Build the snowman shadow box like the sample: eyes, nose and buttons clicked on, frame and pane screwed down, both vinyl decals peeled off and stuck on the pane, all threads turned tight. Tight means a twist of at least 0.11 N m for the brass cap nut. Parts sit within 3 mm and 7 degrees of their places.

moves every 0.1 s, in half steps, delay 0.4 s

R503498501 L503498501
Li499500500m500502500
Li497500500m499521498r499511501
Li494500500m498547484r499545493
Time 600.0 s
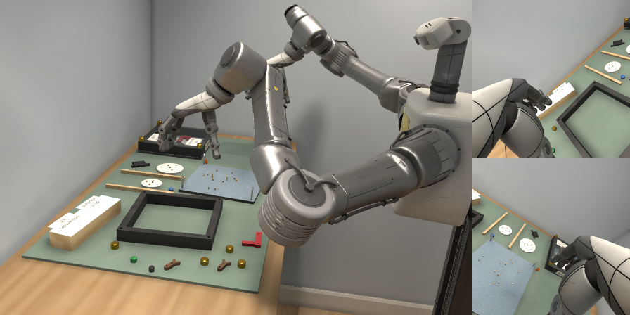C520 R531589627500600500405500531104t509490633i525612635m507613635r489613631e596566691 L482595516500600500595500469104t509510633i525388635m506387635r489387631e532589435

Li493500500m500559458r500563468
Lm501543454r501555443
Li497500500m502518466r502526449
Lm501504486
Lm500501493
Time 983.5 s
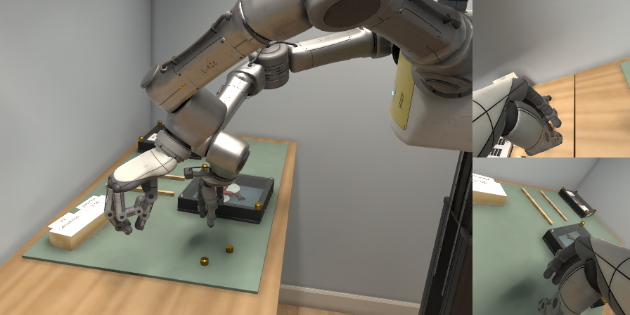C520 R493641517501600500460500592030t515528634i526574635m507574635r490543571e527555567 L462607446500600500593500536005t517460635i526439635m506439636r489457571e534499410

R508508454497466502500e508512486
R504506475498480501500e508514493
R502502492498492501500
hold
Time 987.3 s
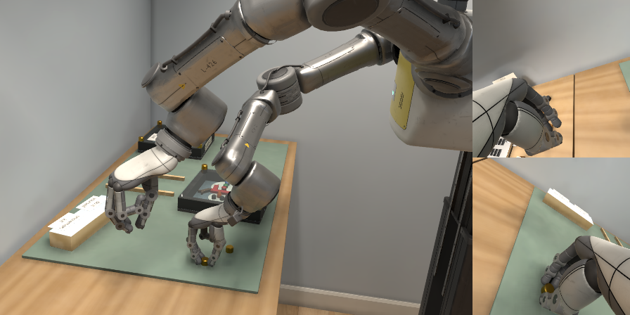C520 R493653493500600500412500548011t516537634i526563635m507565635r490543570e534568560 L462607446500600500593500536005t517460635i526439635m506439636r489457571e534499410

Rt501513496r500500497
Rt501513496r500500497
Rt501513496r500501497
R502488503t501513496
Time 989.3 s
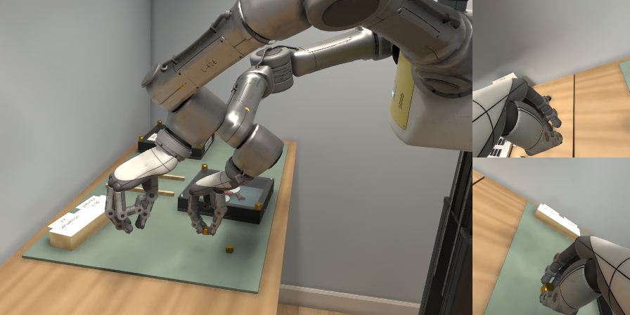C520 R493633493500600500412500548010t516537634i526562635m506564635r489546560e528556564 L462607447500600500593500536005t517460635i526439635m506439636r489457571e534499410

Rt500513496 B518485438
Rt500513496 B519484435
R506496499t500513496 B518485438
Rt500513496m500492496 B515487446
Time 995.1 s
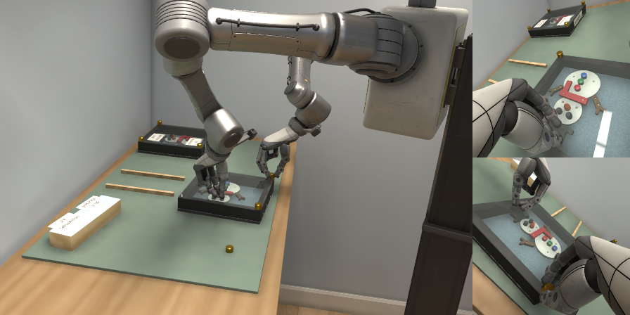C520 R537641599500600500400500508009t516538634i526562635m506564635r489546560e567553675 L498642560525597502564485425003t517460635i526439635m507442633r489457571e478525487

R499500498503612498500t496518494e421480407 Lm500490506
R499500498502614499500t496518494e432466419 Li500499500
R500500500502614499500t496518494e445456433 Lm501489506
R501500502502614499500t496518494e456446449 Lm501488507
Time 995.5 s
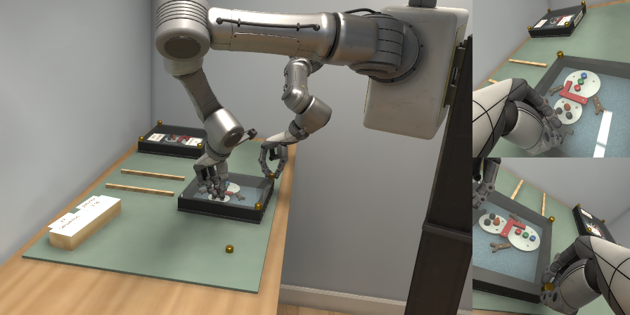C520 R537641599500600498426501567009t516538634i526563635m506564635r489546560e557562661 L498642560525597502564485425003t517460635i526440636m507442633r489457571e478525486

R501498502501614497500t496518494e471452466
R500498500499614498500t496518493e497490499 Lm501487507
R501500502500612500500t496518493 Lm501486507
R502500503500612500500t495517494 Lm501485507
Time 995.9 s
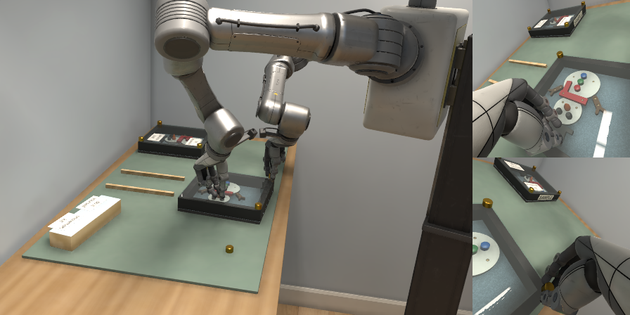C520 R537641599500600499502501600009t516538634i526563635m506564635r489546560e545553646 L498642560525597502564485425004t517460635i526439636m506442634r489457571e478525487

R502500503497610499500t495518494
R502500503498612501500t495518494 Lm501484507
R504500502498612501500t495518494 Lm501483507
R503500501498612501500t495518494e573542569 Lm501482507
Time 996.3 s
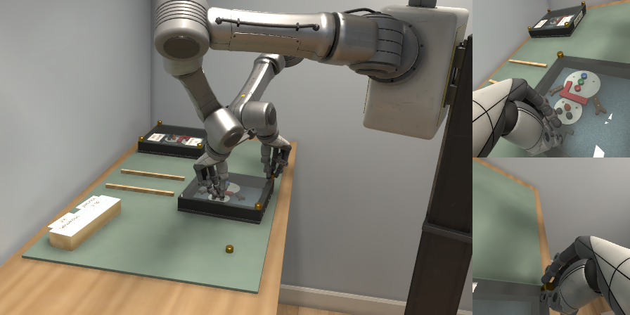C520 R536641599500600501578500562009t516538634i526563635m506564635r489546560e548556650 L498642560525597502564485425003t517460635i526439636m507442634r489457571e478525487

R504500502500610500500t495518494
R504500502500610500500t495518494 Lm501481507
R504500500498612501500t495518493 Lm501481507
R504500500498612501500t495518493 Lm501480507
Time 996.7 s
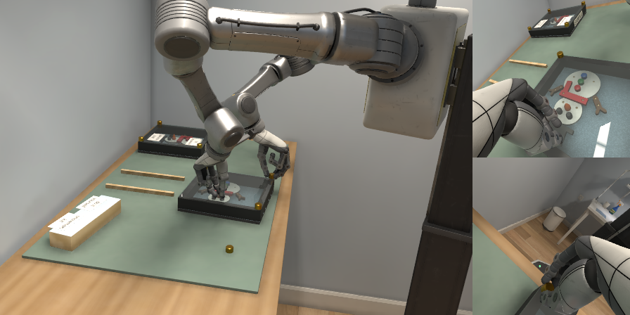C520 R537641599500600500598500481010t516537634i526563635m506563635r489546560e561565664 L498642560525597502564485425004t517460635i526439636m507442634r489457571e478525486

R503500501498612501500t495519493
R504500500499612503500t495519493 Lm502480507
R504500500501606502500t495518494e570490540 Lm502479507
R503498498498594501500t495518494e562510524
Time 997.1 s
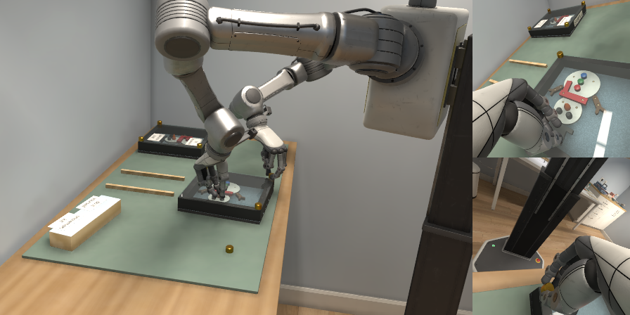C520 R537641600501600500550500413010t516537634i526562635m506563635r489546560e580569678 L498642560525597502564485425004t517460635i526439636m506441634r489457571e478525486

R503496498498558501500t495518494
R504492500t495519493 Lm502479508
R503492498501502502500t495518494
Rt495518494 Lm501478508
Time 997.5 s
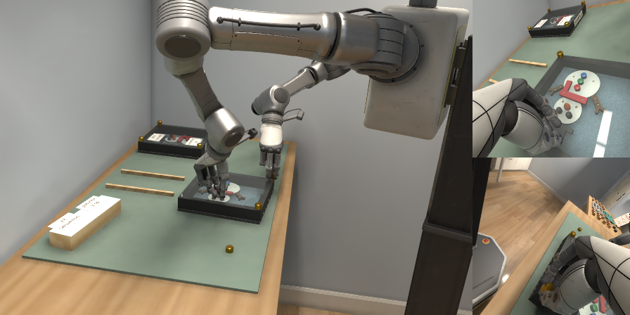C520 R537641600501600500470501405009t516537634i526562635m506563635r489546560e596569687 L498642560525597502564485425004t517460635i526439636m507440634r489457571e478525486

Rt495518494
Rt495518494 Lm501477509
R502496499t496515495i499494498m500491496
R500498500500494500500t498506498i500498499m500497498
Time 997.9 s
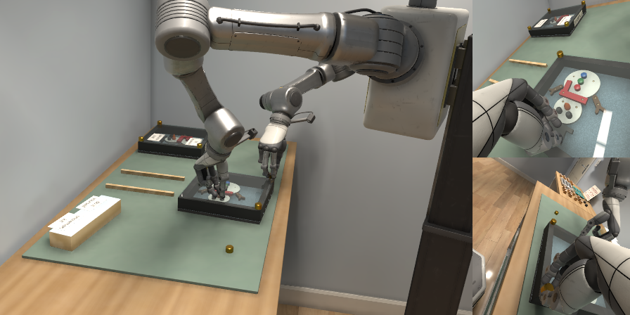C520 R537641599501600499453500412010t516537634i526562635m506563635r489546560e598570688 L498642560525597502564485425004t517460635i526439636m507440634r489457571e478525487

R498498501500488500500t500499500i500501500m500501500 Lm502476509
R498496501503456501500e480506489 Lm502476508
R500490500503420501500t500499500i499501500m500501500
R497488499500400500500t500499500 Lm502476508
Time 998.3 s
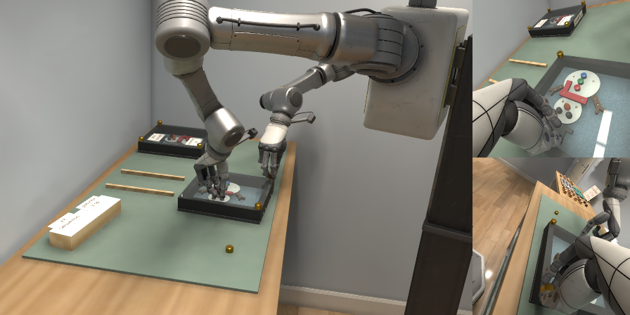C520 R537641600500600499455499411010t516537634i526563635m506564635r489546560e598570687 L498642560525597502564485425004t517460635i526439636m506440635r489457571e478525487

R497488499500392500500t500498500i500502500m500502500 Lm502475508
R499492498500388500500t499494500i500506500m500506500r500499503
R501496497500386500500t499495500r500499506
R501498497502384499500m501503500 Lm502474508
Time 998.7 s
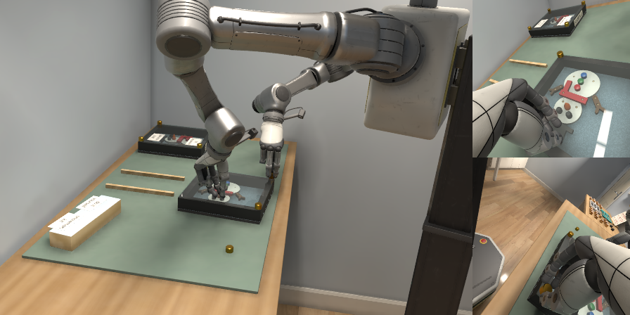C520 R537639600500600500505500400013t516536634i526564635m506565635r489546560e590571683 L498641560525597502565485425004t517460635i526439636m507440635r489457571e478525487

R499500498502386499500i500502500m501501500r500499506
R499500498503388501500r500499505
R502500499503386501500r500498504
R503500501504386500500 Lm502473508
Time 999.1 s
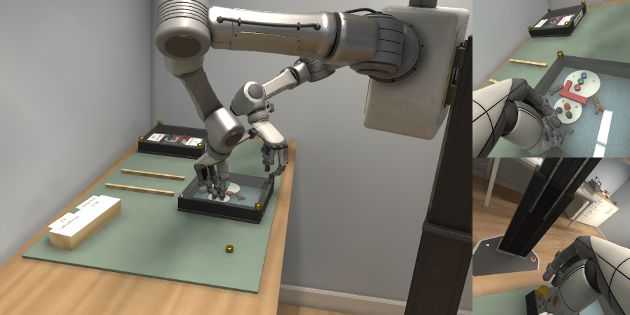C520 R537638599499600499579500439024t515530634i526570635m506571635r489545565e570568671 L498641560525597502565485425005t517460635i526439636m507440635r489457571e478525487

R501500502504386502500
R501500502502384503500r500500501e439430439
R501500502503386501500 Lm502473508
R501498502503386501500
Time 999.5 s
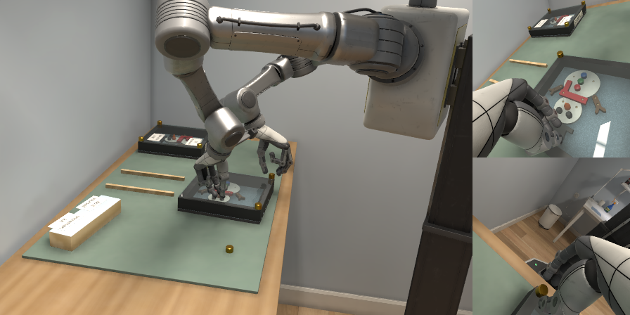C520 R537638599501600498598500520025t515530634i526571635m507571635r489543571e554561657 L498641560525597502564485425005t517460635i526439636m507440635r489457571e478525487

R501498502501388502500 Lm502472508
R504498502501386502500
R504500502501388502500
R501500502501388502500
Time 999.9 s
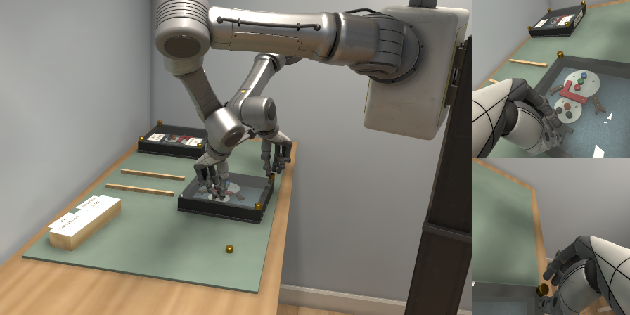C520 R537638598501600499548501588025t515530634i526571635m507571635r489543571e543548645 L498641560525597502564485425005t517460635i526439636m507439635r489457571e478524487

R502498503500388500500e495444496
R502500503500388500500
R502504503498388501500
R501506502498398501500 Lm502472508
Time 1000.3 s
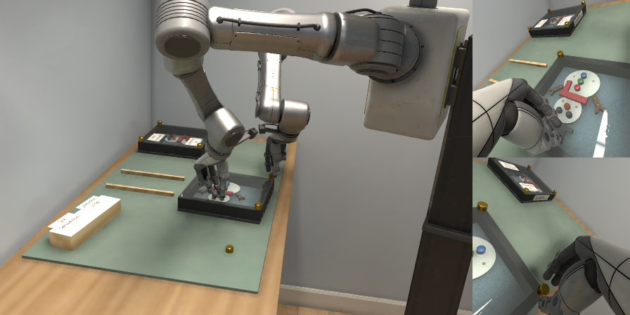C520 R537639599500600500463500593025t515530634i526571635m507571635r489543572e539536639 L498641560525597502564485425005t517460635i526439636m507439635r489457571e478524487

R501508502500414500500
R501508502500424500500
R499506503498446501500e519486540 Lm501471508
R499502503498478501500
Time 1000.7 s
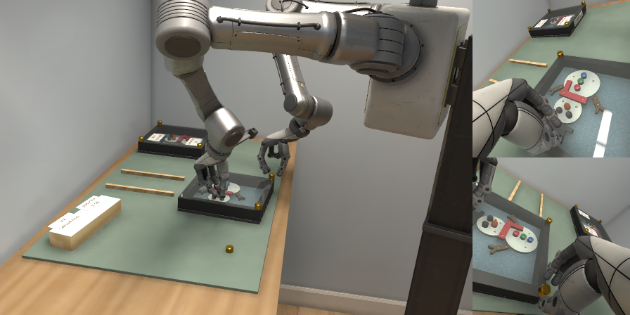C520 R537639599500600500406500535025t515530634i526571635m507571635r489543572e539523640 L498641560525597502565485425005t517460635i526439636m507439635r489457571e478524487

hold
hold
Lm502471508
hold
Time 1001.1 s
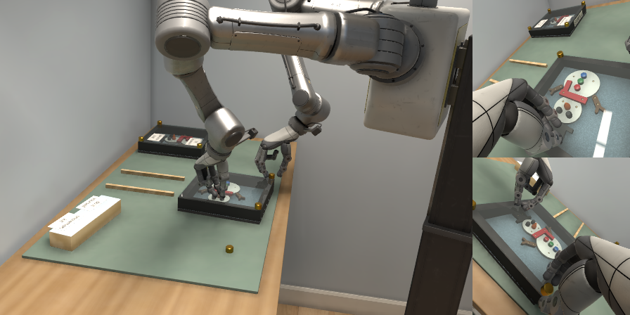C520 R537641599500600500400500495025t515530634i526571635m507571635r489543572e542519645 L498641560525597502565485425005t517460635i526439636m507439635r489457571e478525487

hold
R499502503
Lm502471508
hold
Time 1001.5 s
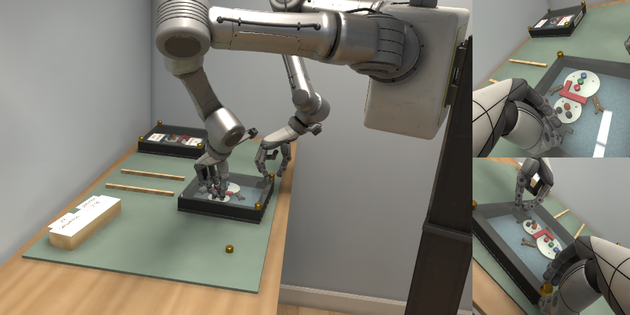C520 R537641599500600500400500496025t515530634i526571635m507571635r489543572e542519645 L498641560525597502564485425005t517460635i526439636m507439635r489457571e478524487

hold
R500502500500504500500t500503500i500498500m500498500e505510513
R501502502500508500500t501505500i500495500m500495500e510520522
R501502502498508501500t501505500m500495500e510520522
R503500501500510500500t501505500i500495500m500495500e508518518
